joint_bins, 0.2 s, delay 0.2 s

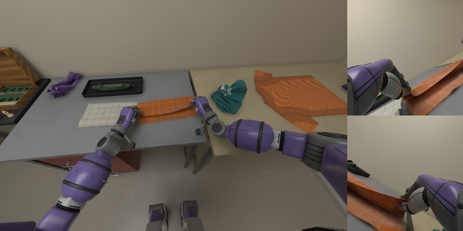R joints 60 48 -83 94 -62 -44 128, 562 -150 845, 70 21 -68, 67 13 73, 0, tips 18 40 125, 25 50 126, 5 42 122, -10 43 56. L joints 17 26 -18 99 -38 -1 67, 524 145 847, 68 -31 -66, -66 13 -74, 0, tips 11 -42 124, 21 -45 124, 6 -51 127, -10 -43 55. Torso joints 464. Base. Head -5 55. Camera 143 -6 1340, 57 -5 -82, -9 -100 0

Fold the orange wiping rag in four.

126 130 128 131 128 126 127 0 128 128 128 128 128 128 128 128 128 128 128 128 130 141 117 137 138 112 133 0 128 128 128 128 128 128 128 128 128 128 128 128 128 128 128 128 128 128
